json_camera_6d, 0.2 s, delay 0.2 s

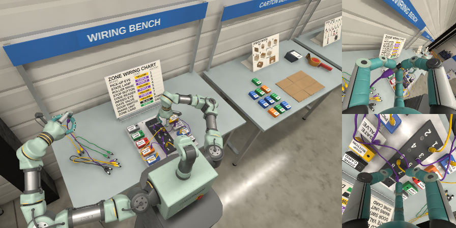R -42 55 1462, -9 63 77, -66 55 -52, 34, tips 0 -25 146, 21 12 146, -21 12 147. L -467 7 1008, 30 -59 75, 50 -57 -65, 13, tips 0 14 131, 13 -8 131, -13 -7 131. Base. Camera 1332, 9 -63 -77
{"right": {"position": [-0.042, 0.055, 1.462], "rotation": [0.748, 0.554, -0.365, -0.658, 0.548, -0.517], "gripper": 0.034, "thumb": [0.000, -0.025, 0.146], "index": [0.021, 0.012, 0.146], "middle": [-0.021, 0.012, 0.147]}, "left": {"position": [-0.467, 0.007, 1.008], "rotation": [-0.813, -0.569, -0.123, 0.499, -0.573, -0.650], "gripper": 0.013, "thumb": [0.000, 0.014, 0.131], "index": [0.013, -0.008, 0.131], "middle": [-0.013, -0.007, 0.131]}, "base": [0.000, 0.000, 0.000]}

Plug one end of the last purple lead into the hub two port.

{"right": {"position": [-0.041, 0.055, 1.462], "rotation": [0.748, 0.555, -0.365, -0.658, 0.547, -0.518], "gripper": 0.034, "thumb": [0.000, -0.025, 0.146], "index": [0.022, 0.013, 0.146], "middle": [-0.021, 0.012, 0.146]}, "left": {"position": [-0.462, -0.034, 0.958], "rotation": [-0.814, -0.567, -0.126, 0.498, -0.569, -0.654], "gripper": 0.000, "thumb": [0.000, 0.012, 0.130], "index": [-0.002, -0.004, 0.120], "middle": [0.002, -0.006, 0.121]}, "base": [0.000, 0.000, 0.000]}
